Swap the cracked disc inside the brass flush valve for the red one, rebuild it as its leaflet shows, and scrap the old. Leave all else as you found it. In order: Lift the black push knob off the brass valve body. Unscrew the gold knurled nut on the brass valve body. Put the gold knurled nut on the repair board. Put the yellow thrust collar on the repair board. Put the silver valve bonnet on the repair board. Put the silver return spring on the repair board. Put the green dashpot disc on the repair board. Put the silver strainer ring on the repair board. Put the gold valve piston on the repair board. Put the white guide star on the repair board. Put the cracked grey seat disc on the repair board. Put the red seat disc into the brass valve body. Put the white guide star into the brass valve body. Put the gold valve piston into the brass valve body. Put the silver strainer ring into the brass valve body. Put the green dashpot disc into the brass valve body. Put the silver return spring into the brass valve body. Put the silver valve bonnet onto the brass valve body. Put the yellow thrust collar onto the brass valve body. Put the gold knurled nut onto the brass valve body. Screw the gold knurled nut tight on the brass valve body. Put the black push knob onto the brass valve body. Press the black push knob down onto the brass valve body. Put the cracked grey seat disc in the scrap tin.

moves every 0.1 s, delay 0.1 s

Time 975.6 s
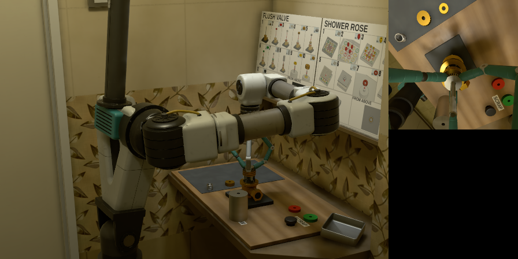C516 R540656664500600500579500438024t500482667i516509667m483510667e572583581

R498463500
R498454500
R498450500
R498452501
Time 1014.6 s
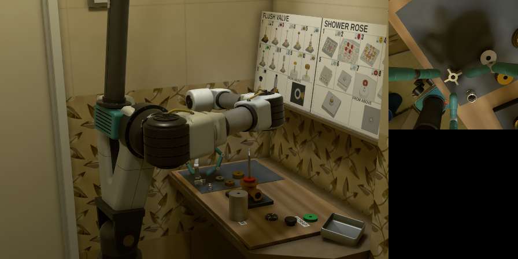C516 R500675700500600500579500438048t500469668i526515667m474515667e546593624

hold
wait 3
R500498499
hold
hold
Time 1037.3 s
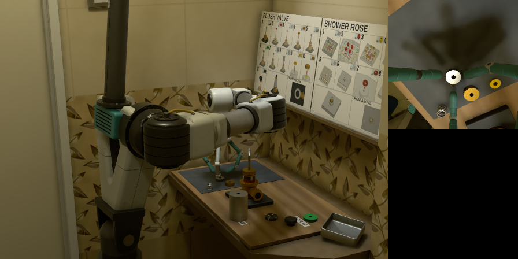C516 R518676707500600500579500438042t500472668i523514667m476514667e547594623

R499513499
R499510500
R499507500
R499505500
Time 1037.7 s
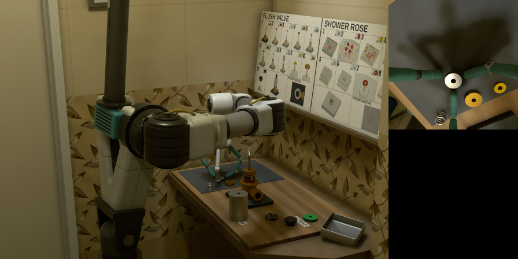C516 R518680707500600500579500438042t500472668i523514667m476514667e547596623

hold
hold
hold
Rt500505500i496497500m504498500
hold
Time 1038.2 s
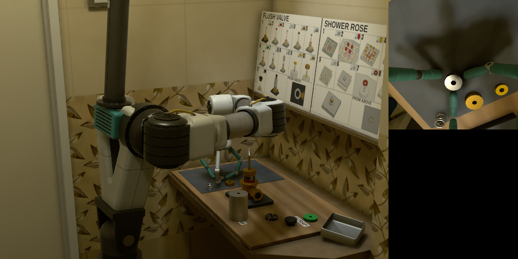C516 R518682707500600500579500438042t500473667i523514667m476514667e547597623

Rt500505500i496497500m504498500
Rt500505500i496498500m504498500
Rt500505500i496498500m504497500
Rt500505500i496498500m504497500
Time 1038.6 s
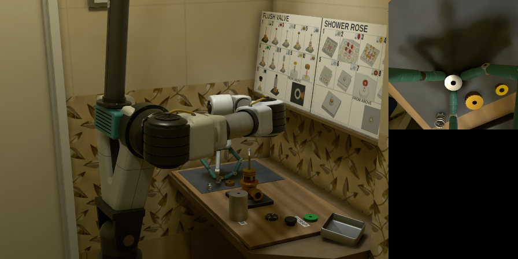C516 R518682707500600500579500438030t500479667i518511667m481511667e547597623

Rt500501500i500499500m500499500
Rt500502498i497498498m503499498
Rt500505497i494497497m506497497
Rt500507496i492496496m508496496
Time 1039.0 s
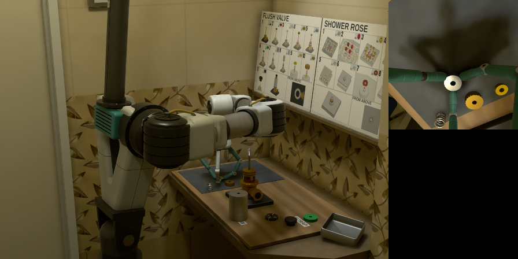C516 R518682707500600500579500438026t500481667i516509667m483510667e547597623

R499495499t500506497
R500488498
R503476493t500504498
R508464483
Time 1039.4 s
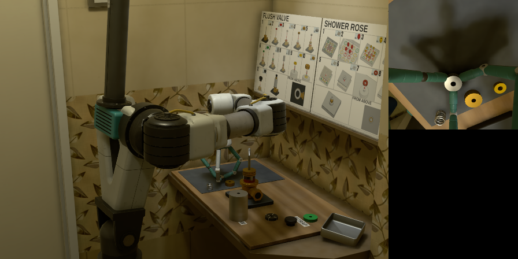C516 R518680707500600500579500438024t500483666i516509667m483510667e547596623

R514454473
R519449464
R521447459
R522447456
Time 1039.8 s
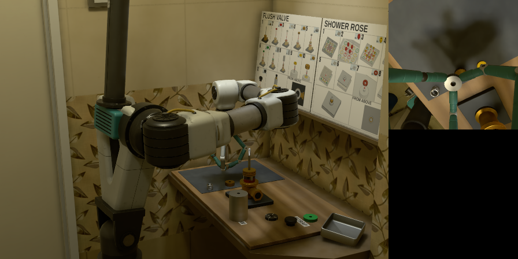C516 R523665698500600501579500438024t500483666i516509667m483510667e554589616

R523449455
R524450454
R524452453
R525453452
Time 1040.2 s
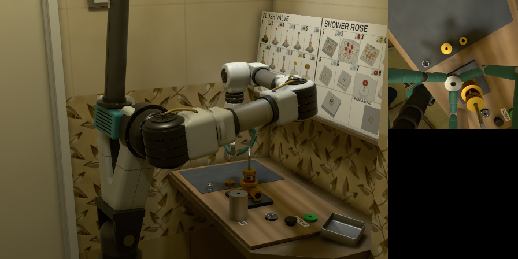C516 R529651684500600501579500438024t500483666i516509667m483510667e563580601

R523459455
R521467460
R515481470
R509495482
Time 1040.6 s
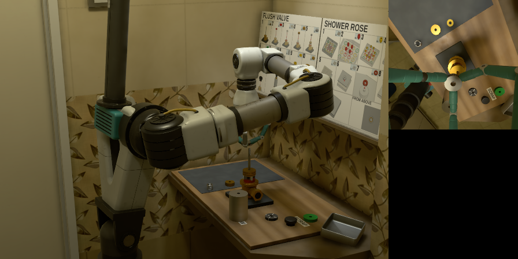C516 R537637669500600501579501438024t500483666i516509667m483510667e569573586

R503504491
hold
R498503500499500500500
Rt500504499m508495496
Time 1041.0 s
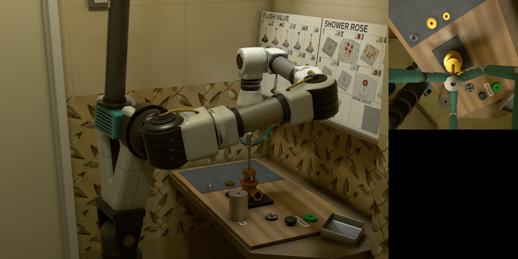C516 R540636664500600500579500438024t500483666i516509667m483510667e571573581

hold
hold
R499499500
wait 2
R499501501
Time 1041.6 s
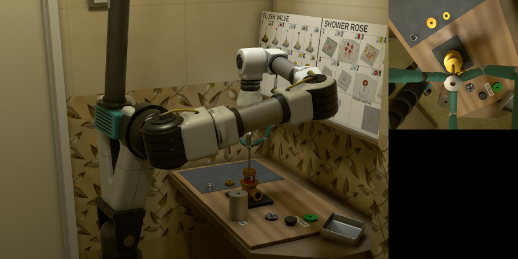C516 R540637664500600500579500438024t500482667i515509667m483509667e571574582

R499503502
R499506501e501501498
R499510501
R499515500
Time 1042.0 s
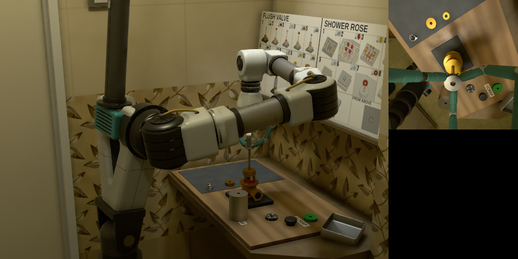C516 R540638664500600500579500438024t500482667i515509667m483509667e571574582

R499523500
R499532500
R499535500
R498532500
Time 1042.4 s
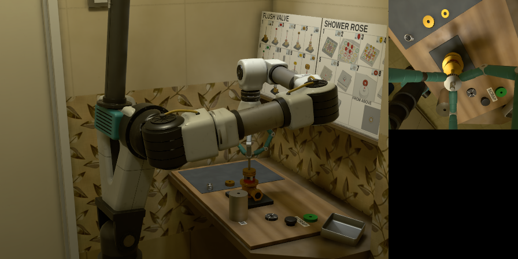C516 R540645664500600500579500438024t500482667i515509667m483509667e572577582

R498525500
R498516500
R499510501
R499505500
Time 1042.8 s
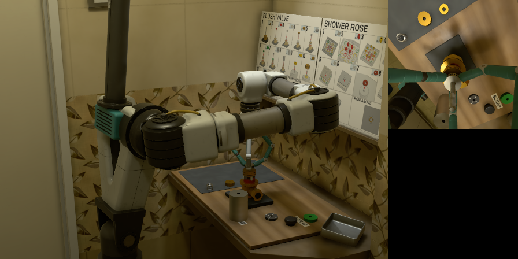C516 R540655664500600500579500438024t500482667i515509667m483509667e572582582

R499503500t500502499i496499499m504498498
Rt500500501i499500500m501500500
Rt500499500i501500500m499500500
Rt500498500i502501500m499501500
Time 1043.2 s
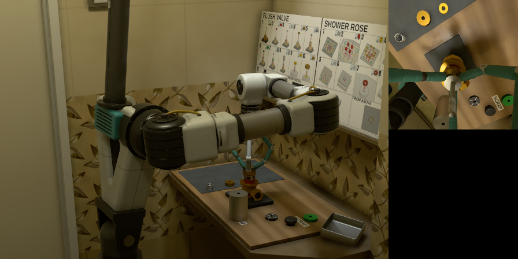C516 R540656664500600500579500438026t500481668i516509667m483510667e572583582

Rt500498499m498501499
Rt500497500i502502500m498501500
Rt500493500i506504500m494503500
Rm496503500
Rm497502500
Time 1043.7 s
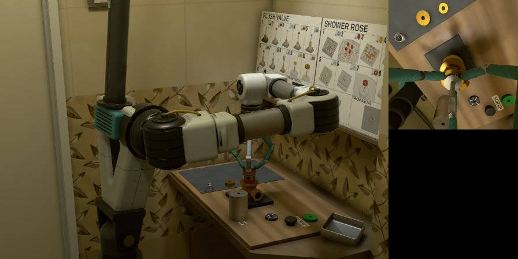C516 R540656664500600500579500438034t500477667i519512667m479511667e572583582

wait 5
R498499501
hold
hold
hold
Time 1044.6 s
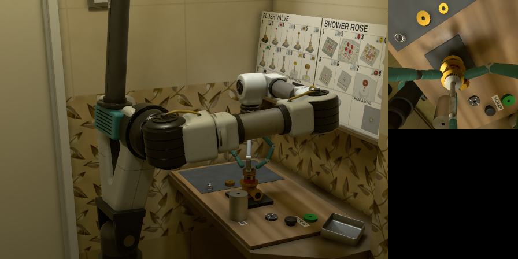C516 R540656664500600500579500438042t500473667i523514667m477513667e572583582

R499491500t500497500i503501500m497502500
R499481500
R500464499
R502451497
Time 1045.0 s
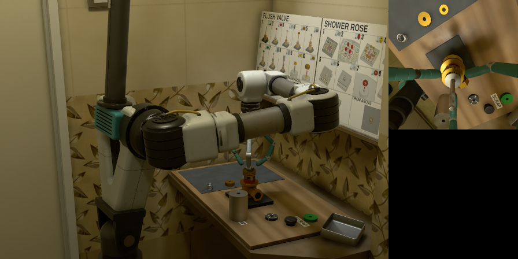C516 R540654664500600500579500438047t500470667i526515667m474515667e572582582

R509443492
R517443485
R528458475
R537477467e509492457
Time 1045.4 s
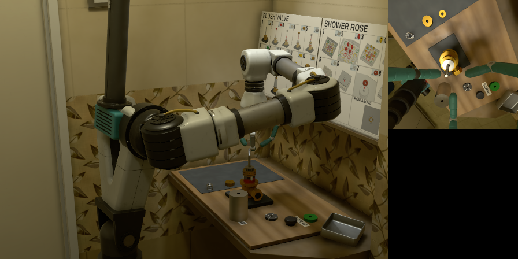C516 R544635661500600500579500438048t500470667i526515667m474515667e572574579

R543501462
R545518460
R543532461
R541540463
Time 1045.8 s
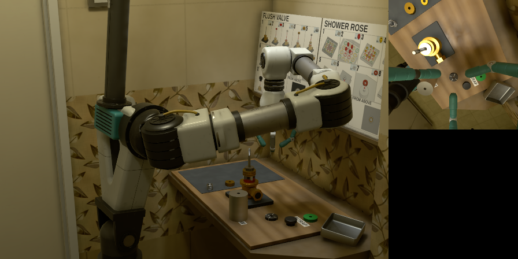C516 R558635648500600500579500438048t500470667i526515667m474515667e575573564

R538546466
R535550468
R533552470
R532554472
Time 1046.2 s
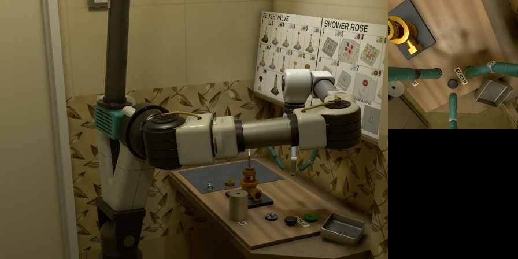C516 R570651636500600500579500438048t500470667i526515667m474515667e576582549

R528555474e499524471
R524553478
R516544485
R509533491
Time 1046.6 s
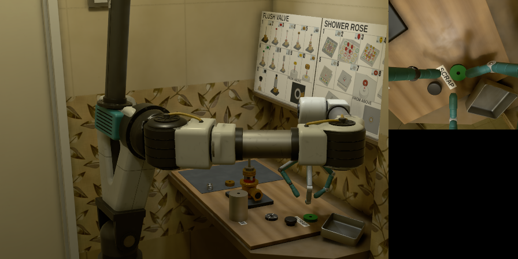C516 R579667628499600500579500438048t500470667i526515667m474515667e576590540

R503519496
hold
R499502500
hold
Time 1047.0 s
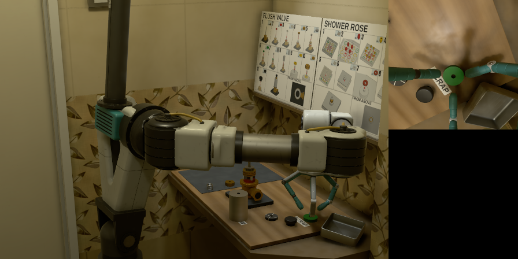C516 R581676626500600500579500438048t500470667i526515667m474515667e576594538

hold
hold
R499504501
R499509501
R499512500
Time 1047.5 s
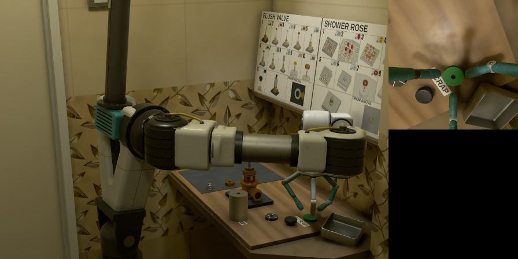C516 R582677626500600500579500438048t500470667i526515667m474515667e576594538

R499512500
R498509500
R498507500
R499504501
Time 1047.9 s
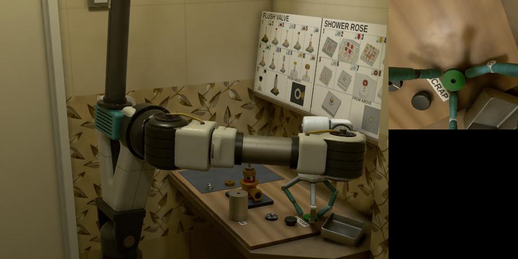C516 R581681626500600500579500438048t500470667i526515667m474515667e576596538

R499502500
hold
hold
Rt500505500i496498500m504497500
hold
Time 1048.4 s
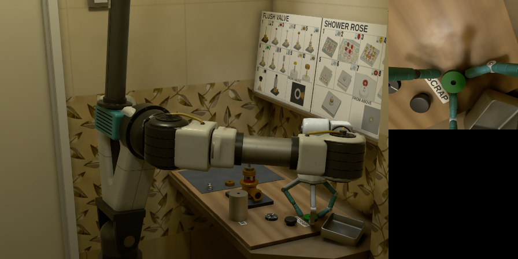C516 R581682626500600500579500438048t500470667i526515667m474515667e576597538

Rt500505500i496498500m504498500
Rt500505500i496498500m504498500
Rt500505500i496498500m504498500
Rt500501499i498499499m501499499
Rt500503498i496497498m504498498
Rt500505497i493496496m507496496
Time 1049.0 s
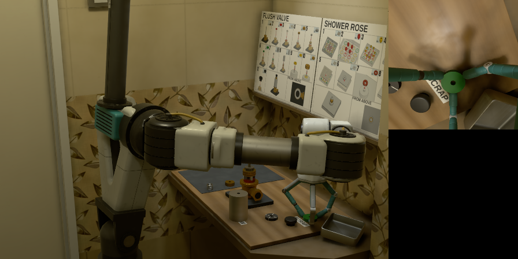C516 R581682626500600500579500438037t500476668i522513668m478513668e576597538

R499495501t500506497i492496496m508496496
R498487501
R496474503i493496497m507496497
R491460507
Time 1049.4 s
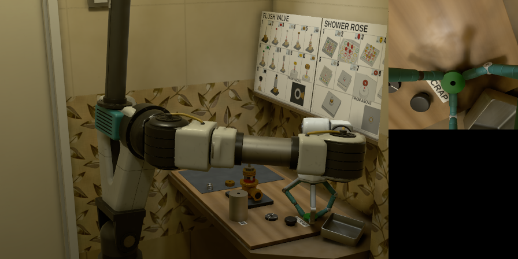C516 R581681626500600500579500438036t500476666i521512667m479512667e576597538

R484450513
R475445520e502476517
R469446526e501474524
R464448530
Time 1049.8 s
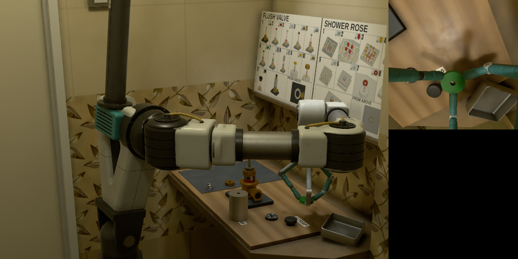C516 R578667629500600500579500438036t500476666i521512667m479512667e576591541

R460452533
R458455535
R456459536
R455461538
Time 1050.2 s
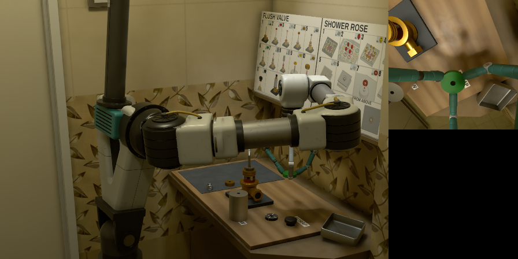C516 R568652639500600500579500438036t500477666i521512667m479512667e576582553

R453464539
R452467540
R454474538
R458482534e487486541
